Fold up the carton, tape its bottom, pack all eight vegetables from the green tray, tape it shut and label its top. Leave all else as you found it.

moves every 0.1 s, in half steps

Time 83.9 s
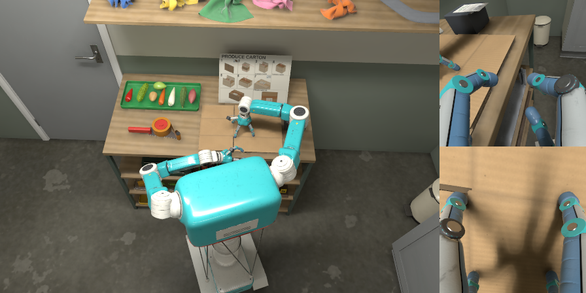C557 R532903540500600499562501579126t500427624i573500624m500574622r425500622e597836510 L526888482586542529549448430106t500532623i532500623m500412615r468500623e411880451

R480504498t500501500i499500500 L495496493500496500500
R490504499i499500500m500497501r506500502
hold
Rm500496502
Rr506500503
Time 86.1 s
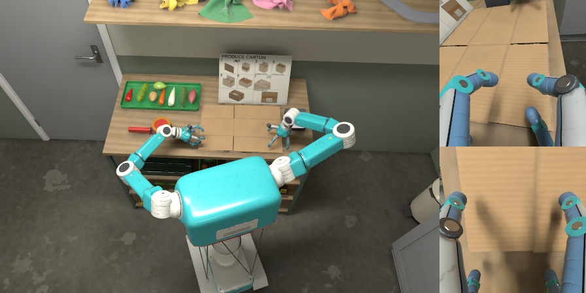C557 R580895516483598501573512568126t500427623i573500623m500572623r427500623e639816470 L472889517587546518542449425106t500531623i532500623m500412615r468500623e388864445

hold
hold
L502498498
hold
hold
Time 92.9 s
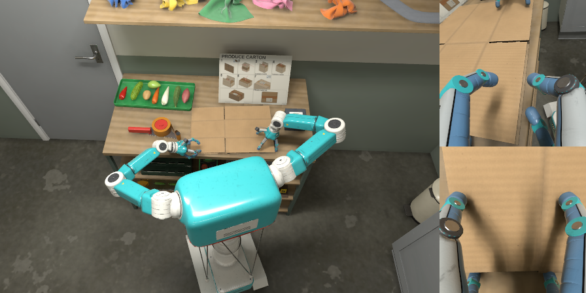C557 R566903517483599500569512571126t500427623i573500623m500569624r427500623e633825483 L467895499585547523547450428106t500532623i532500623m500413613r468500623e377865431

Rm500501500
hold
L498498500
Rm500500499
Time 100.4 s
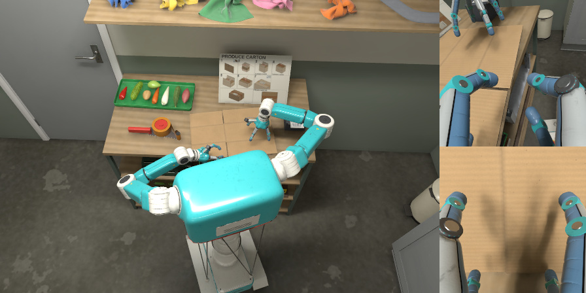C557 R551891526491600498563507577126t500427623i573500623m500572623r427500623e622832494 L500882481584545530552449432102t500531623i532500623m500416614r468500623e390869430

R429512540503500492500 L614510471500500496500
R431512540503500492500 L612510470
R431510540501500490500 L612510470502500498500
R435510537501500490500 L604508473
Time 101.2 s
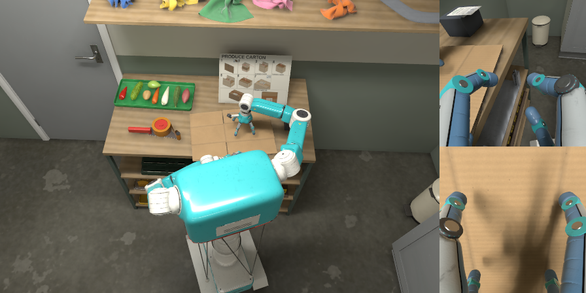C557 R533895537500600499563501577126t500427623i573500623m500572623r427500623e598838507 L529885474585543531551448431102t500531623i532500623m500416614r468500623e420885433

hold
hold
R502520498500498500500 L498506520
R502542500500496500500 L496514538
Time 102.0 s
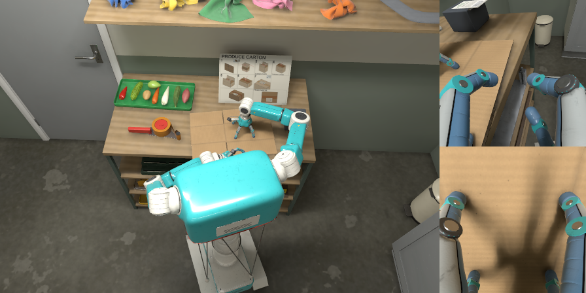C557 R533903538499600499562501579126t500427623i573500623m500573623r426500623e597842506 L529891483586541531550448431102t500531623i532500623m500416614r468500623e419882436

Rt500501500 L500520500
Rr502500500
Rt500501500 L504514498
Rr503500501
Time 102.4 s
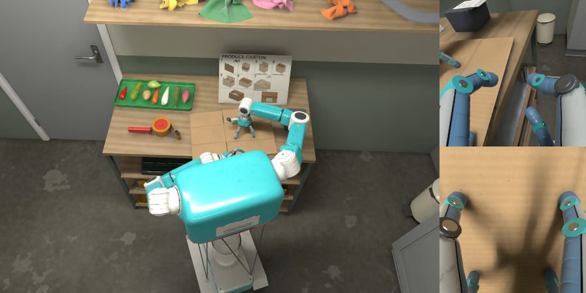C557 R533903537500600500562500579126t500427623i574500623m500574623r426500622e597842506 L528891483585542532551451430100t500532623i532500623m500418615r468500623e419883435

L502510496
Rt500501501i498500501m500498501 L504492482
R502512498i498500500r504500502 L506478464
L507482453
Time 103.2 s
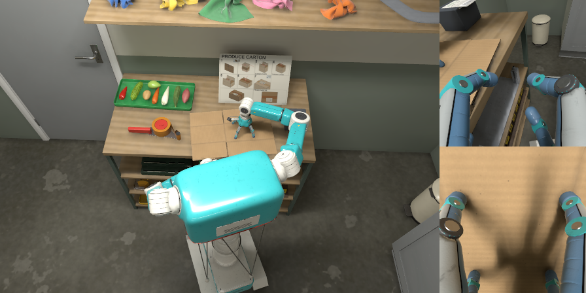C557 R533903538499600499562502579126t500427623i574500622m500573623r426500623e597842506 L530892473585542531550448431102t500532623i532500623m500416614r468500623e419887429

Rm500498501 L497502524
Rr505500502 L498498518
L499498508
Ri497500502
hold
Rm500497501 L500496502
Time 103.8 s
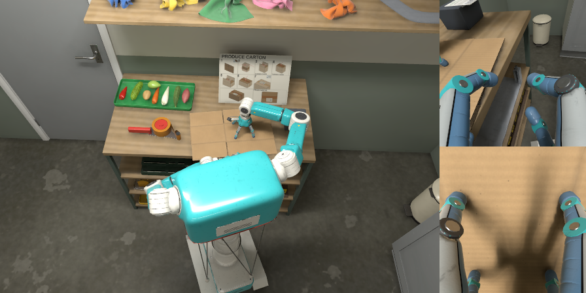C557 R533903538499600499562502579126t500427623i574500623m500573623r427500623e597842506 L529892476585542531550448431101t500532623i532500623m500417615r468500623e419885431

Rm500497500 L500488502
Rt500503500i496500501 L500476504
L501464508
Rt500503501 L501454512
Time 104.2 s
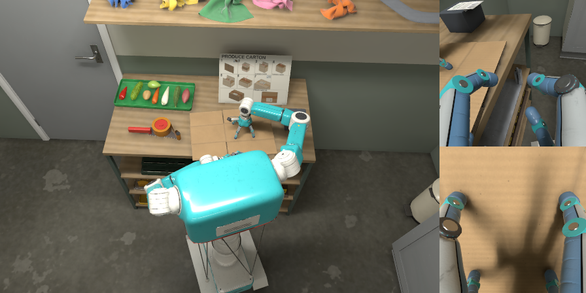C557 R533903538498600499562502579126t500427622i573500623m500572623r427500623e597842506 L529888477585542531550448431102t500532623i532500623m500416614r468500623e419884433

Rr506500501 L498452514
L498452520
Rm500499501 L497456526
Rr505500502 L499458530
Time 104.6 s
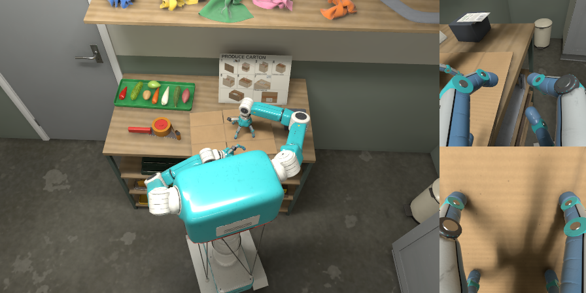C557 R533903538498600499562502579126t500427623i573500623m500572622r427500622e597842506 L529878481585542531550448431102t500532623i532500623m500416614r468500623e420880439

L497464530
L497470528
Rm500499501 L498482518
Rr505500502
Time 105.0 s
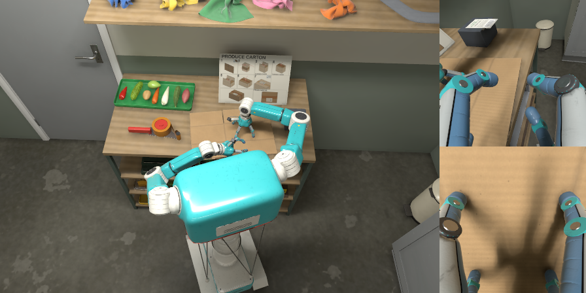C557 R533903538498600499562502579126t500427623i573500623m500573623r428500623e597842506 L528873487585542530550448431102t500532623i532500623m500416614r468500623e420875444

Rt500504502i496500502
hold
Rr504500502 L500502496
L503518472
Ri495500501 L506538444
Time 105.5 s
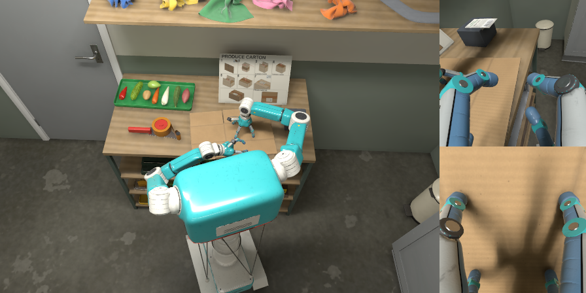C557 R533903538498600499562502579126t500427623i573500623m500573623r428500623e597842506 L528874484585542530550448431102t500532623i532500623m500416614r468500623e420877443

Rr504500502 L507558434
L507570442
L504568466
L501558494
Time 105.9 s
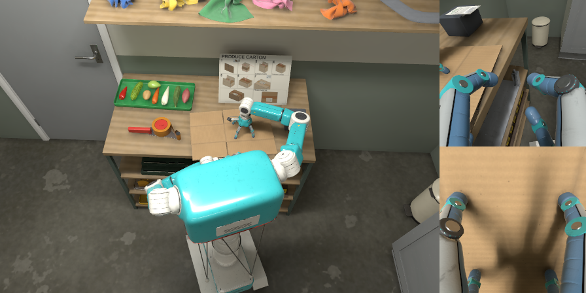C557 R533903538498600499562502579126t500427623i572500623m500573623r428500624e597842506 L530888473586542531550448431102t500532623i532500623m500416614r468500623e419886431

Rt500503501i497500502 L498534518
L496510532
Rr503500501 L497498524
hold
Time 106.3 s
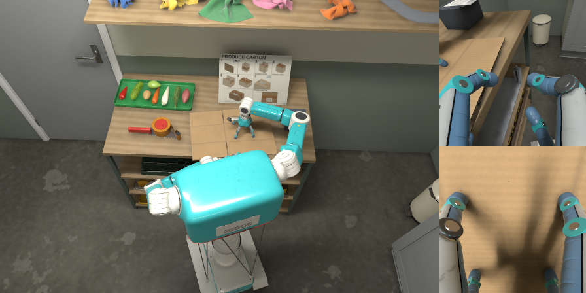C557 R533903538498600499562502579126t500427623i572500623m500573623r428500624e597842506 L529893477586542530550447431101t500532623i532500623m500417615r468500623e419885432

hold
hold
Ri497500501 L500486504
L500474504
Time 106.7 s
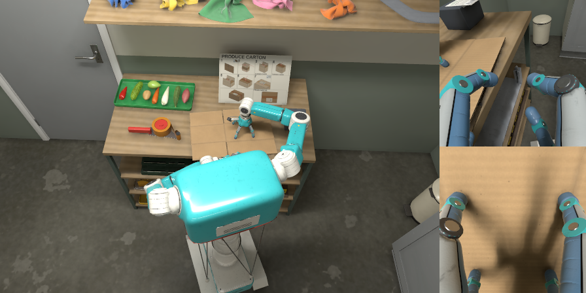C557 R533903538498600499562502579126t500427623i572500623m500573623r428500624e597842506 L529891477585542530550447432101t500532623i532500623m500418615r468500623e419885432

L499462508
Rt500503501 L499454512
Rr502500501 L500450518
Ri498500501 L499448524
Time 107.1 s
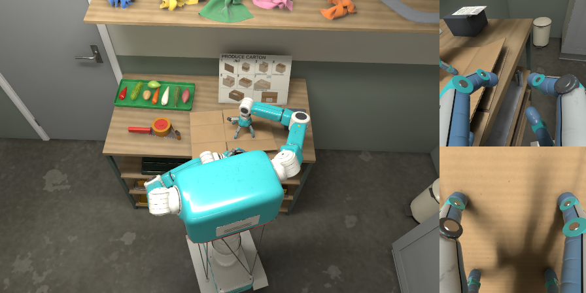C557 R533903538498600499562502578126t500427623i572500623m500572623r428500624e597842506 L529883479585542530551446432101t500532623i532500623m500417615r468500623e419882436

L499448528
L498452534
Rr502500500 L496460536
L496468534
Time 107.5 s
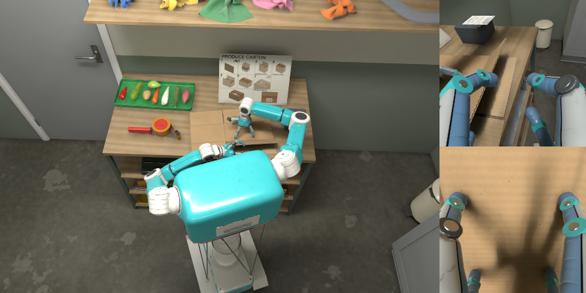C557 R533903538498600499562502578126t500427623i572500623m500573623r428500623e597842506 L528875485585542530551447432099t500532623i532500623m500419615r468500623e419877443

L497480524
hold
hold
L502496504
Rm500499500 L500496500
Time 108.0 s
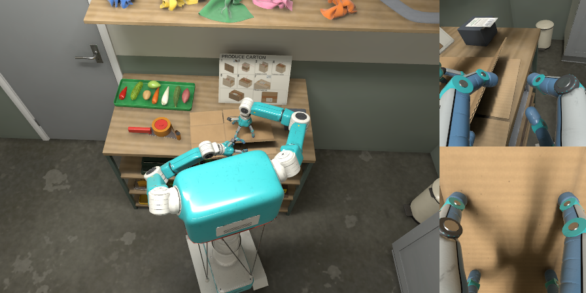C557 R533903538498600499562502578126t500427623i572500623m500573623r428500623e597842506 L528873487585542531551447432099t500532623i532500623m500419616r468500623e419875445

Ri498500500 L497500477
L493508453502504500500
L496532443
L502560448
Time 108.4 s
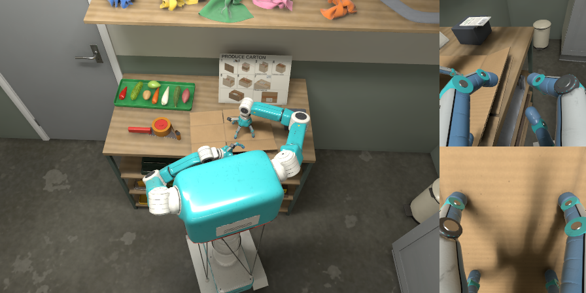C557 R533903538498600499562502578126t500427623i572500623m500573623r427500623e597842506 L527877479586542530550448431102t500532623i532500623m500416614r468500623e418879439

Rr502500501 L504572464
L501568488
L497548524
L495526548
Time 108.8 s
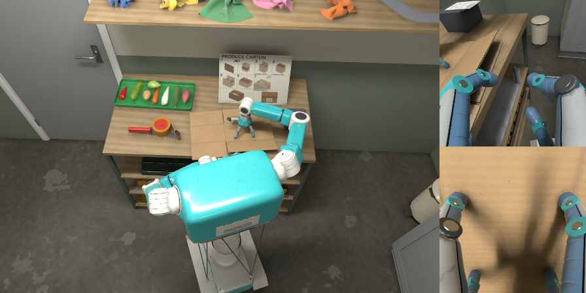C557 R533903538498600499562502578126t500427623i572500623m500573623r427500623e597842506 L527890476586542530550448431102t500532623i532500623m500416614r468500623e417884433

Ri499500501 L496518538
R506508497 L498518514
R523488491 L500512500
R546470485t500503501m500500501
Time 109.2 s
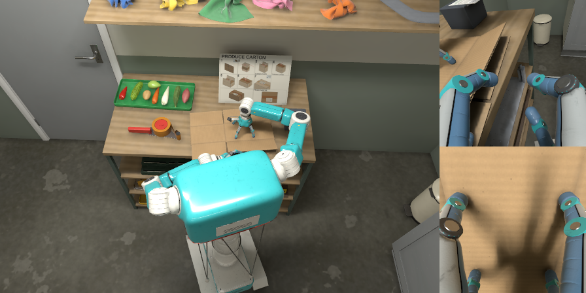C557 R535902537499600499562501578126t500429624i572500623m500573623r429500623e599841506 L527893481586542530549448430101t500532623i532500623m500417615r468500623e416882435

R573470476502502498500t500500499r500500501
R594482468t500498499i501500500r499500500
R605492466500502498500m500499500r498500500
R609496464t500498500
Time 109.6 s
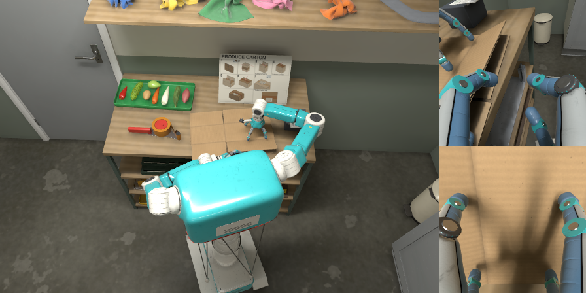C557 R553898531500600500563500578126t500428623i573500623m500573624r428500624e616835498 L527894481585542530550449430101t500532623i532500623m500417615r468500623e416882435

R611498464r499500499
R611498464500502498500
R609498464
R607500466500502498500
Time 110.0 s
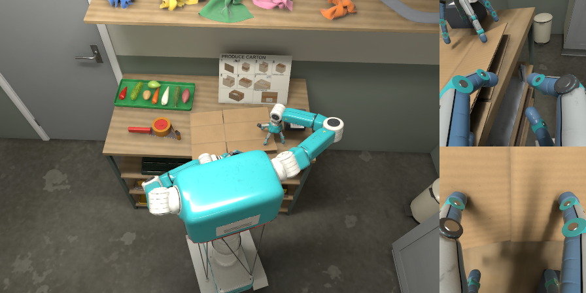C557 R577898523501600500564499577126t500427623i573500623m500572623r428500623e633825483 L527894481585542530550449430101t500532623i532500623m500417615r468500623e416882435

R598504469500502498500
R586512471
R556528482
R527540491500500498500
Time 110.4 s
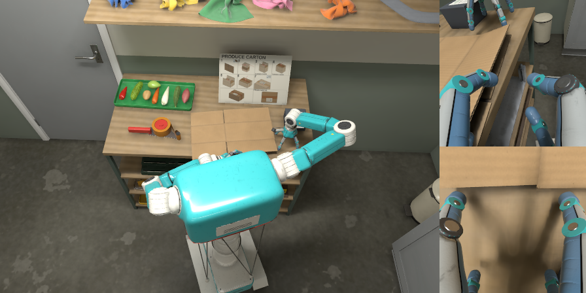C557 R594901517502600500564499576126t500427623i573500623m500572623r427500623e640816473 L527894481586542530550449430101t500532623i532500623m500417615r468500623e416882435

R508528497
hold
hold
hold
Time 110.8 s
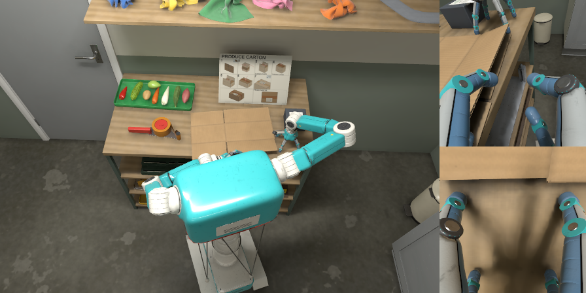C557 R596905516503600500564498576126t500427623i573500623m500572623r427500623e640818473 L527894481585542530550449430101t500532623i532500623m500417615r468500623e416882435

R496502500
R490504499
R484504498
R480504498
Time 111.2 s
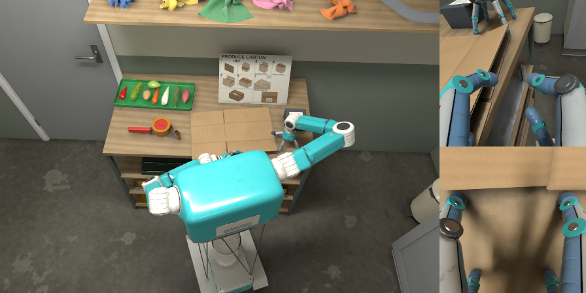C557 R594905516503600500564498576126t500427623i573500623m500572623r427500623e640819474 L527894481585542530550449430101t500532623i532500623m500417615r468500623e416882435

R486502498
hold
hold
R494488497498498520500i502500498
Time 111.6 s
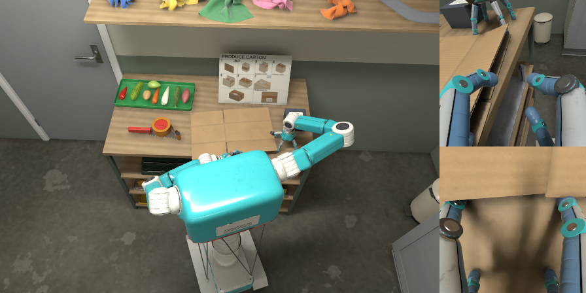C557 R592905516503600500565498576126t500427623i571500624m500572623r427500623e640820474 L527894481585542530550449430101t500532623i532500623m500417615r468500623e416882435

R492474497495498542500t500501500
R486460496496498554500i505500498
R478454498495498560500i507500498
R466452498495498562500t500498499i508500497
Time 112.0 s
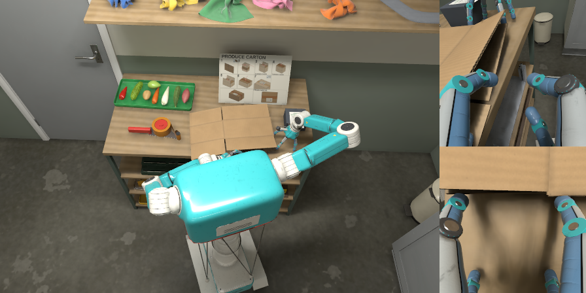C557 R589899515467594496561524576126t500429624i569500624m500572623r427500623e642811467 L527894481585542531550449430102t500532623i532500623m500416614r468500623e416882435

R454450499497498558500
R438442495498500550500i507500497
R426436494498500538500t500498499i506500497
R418436493499498524500t500498500
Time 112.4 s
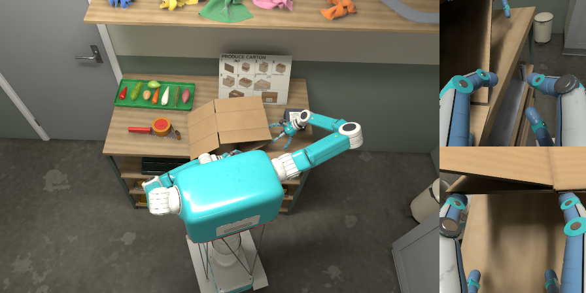C557 R576887515436576495549546574126t500428623i573500623m500572623r427500623e643809465 L527894481585542531550449430102t500532623i532500623m500416614r468500623e416882435

R412438492498498516500t500499500
R408446492499498510500
R404454491499500506500i503500499
R400462491500500504500i502500500e483526540
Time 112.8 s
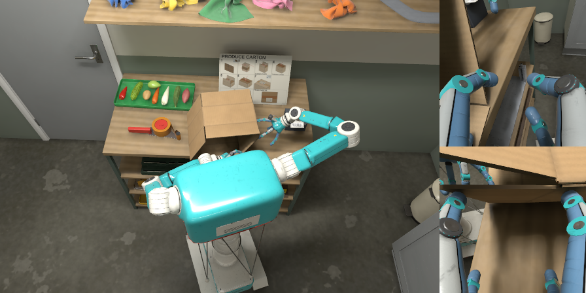C557 R556876513430571494544550574126t500427623i575500622m500572623r427500623e642812469 L527894481585542531550449430102t500532623i532500623m500416614r468500623e416882435

R399470489
R396482490i500500501
R398496491
R398508491i499500500
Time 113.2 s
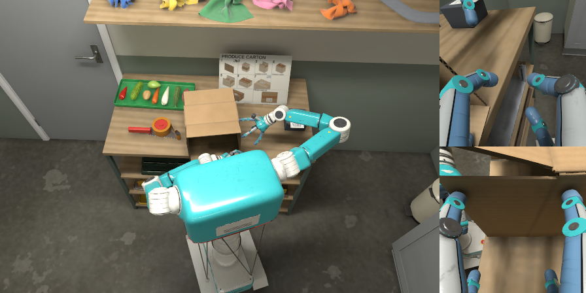C557 R534872511429570494544550575126t500427623i576500622m500572623r427500623e634820482 L527894481585542531550449430102t500532623i532500623m500416614r468500623e416882435

R401520489i498500500
R409530490t500501500i498500500
R419538491i498500500
R428544492500500500500i498500501
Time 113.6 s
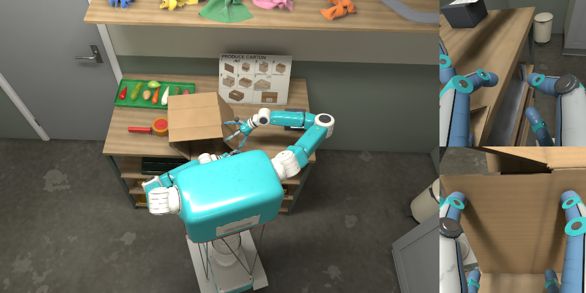C557 R514879510429570494544550574126t500427623i574500622m500572623r427500623e621832495 L527894481585542531550449430102t500532623i532500623m500416614r468500623e416882435

R438544493i498500501
R464528496
R488508499i498500501
hold
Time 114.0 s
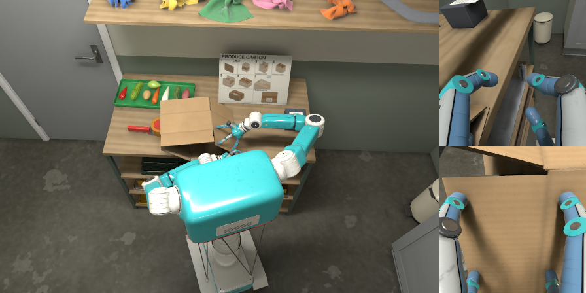C557 R506884509429570494544550575126t500428623i573500623m500573623r426500622e614838499 L527894481585542531550449430102t500532623i532500623m500416614r468500623e416882435

Rr502500501
R502498498
R526476501500496500500
R556454504500494500500i501500500r502500501
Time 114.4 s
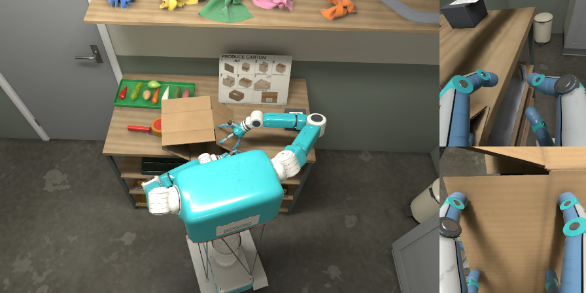C557 R510881509430571493543550575126t500428623i572500623m500573623r428500623e615836498 L527894482585542530550449430102t500532623i532500623m500417614r468500623e416882435

R576446507500496502500i501500500r500500501
R584454505r499500500
R586468508i499500500
R589478510t500499500i499500500
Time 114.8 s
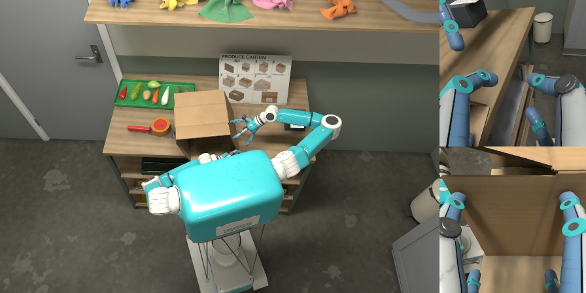C557 R528873511429570492542550576126t500428623i573500623m500572623r427500623e629826488 L527894481585542530550449430102t500532623i532500623m500416614r468500623e416882435

R593490513
R593500513e543458442
R589510510e536460446
R586514508e525464455
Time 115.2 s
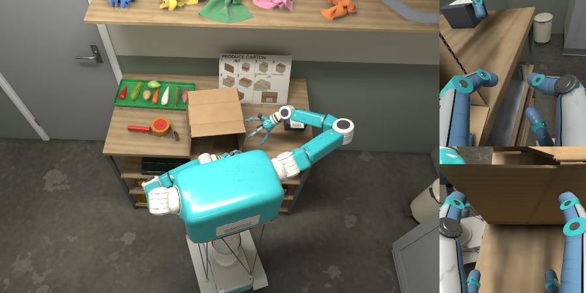C557 R547874513429570492542551576126t500427623i572500623m500572623r427500623e638817476 L527894481585542531550449430102t500532623i532500623m500416614r468500623e416882435

R572508490500500504500
R554494472499500508500
R530472449499498512500
R514452445498498516500
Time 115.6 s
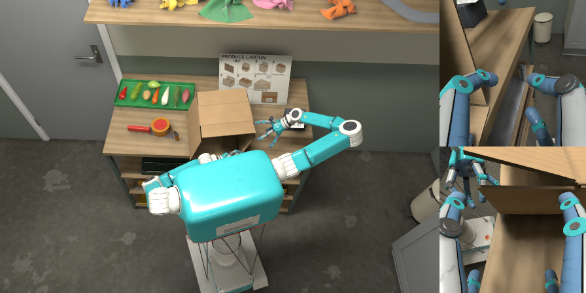C557 R557870505425565491537554575126t500427623i572500623m500572623r427500623e642806465 L527894481585542530550449430102t500532623i532500623m500416614r468500623e416882435

R524446481498500520500
R545446529498500522500
R561448565498500522500
R562454575498500520500
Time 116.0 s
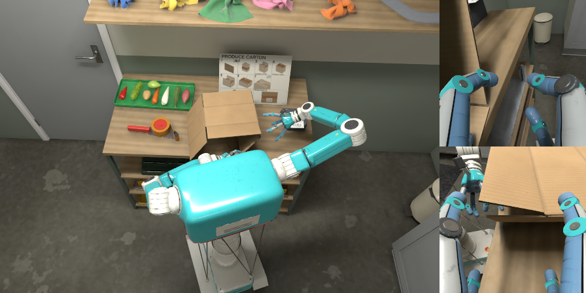C557 R565860511416554490530560574126t500427623i572500623m500572623r427500623e642797461 L527894481585542530550449430102t500532623i532500623m500416614r468500623e416882435

R541472551499498512500
hold
R500496500
hold
